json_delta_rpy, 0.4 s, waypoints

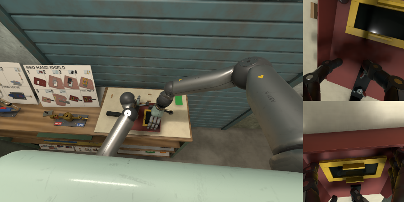R 461 25 34, -4 29 -96, -100 -2 4, 126, tips 0 -76 145, 23 74 146, 0 74 147, -23 75 147. L 490 132 48, 23 -6 -97, -96 -15 -22, 35, tips 0 25 144, 23 -102 129, 0 -28 146, -23 -100 132. Base. Head 4 57. Camera 123 5 770, 54 4 -84, 8 -100 0

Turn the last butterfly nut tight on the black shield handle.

{"right": {"position": {"x": -1.0, "y": -1.3, "z": -7.6}, "rotation": {"roll": 0.0, "pitch": 0.1, "yaw": -0.2}, "grip": 0.93, "thumb": {"thumb_x": 0.0, "thumb_y": 3.9, "thumb_z": 1.0}, "index": {"index_x": 0.0, "index_y": -8.4, "index_z": 2.9}, "middle": {"middle_x": 0.0, "middle_y": -0.4, "middle_z": 0.1}, "ring": {"ring_x": 0.0, "ring_y": -0.1, "ring_z": 0.1}}, "left": {"position": {"x": -16.7, "y": 25.6, "z": -2.2}, "rotation": {"roll": -0.1, "pitch": 0.1, "yaw": 0.2}, "grip": 0.33, "thumb": {"thumb_x": 0.0, "thumb_y": 5.5, "thumb_z": 1.2}, "index": {"index_x": 0.0, "index_y": 0.4, "index_z": 0.5}, "middle": {"middle_x": 0.0, "middle_y": -0.1, "middle_z": -0.1}, "ring": {"ring_x": 0.0, "ring_y": -2.4, "ring_z": -2.5}}, "head": {"pan": -0.1, "tilt": 0.0}}
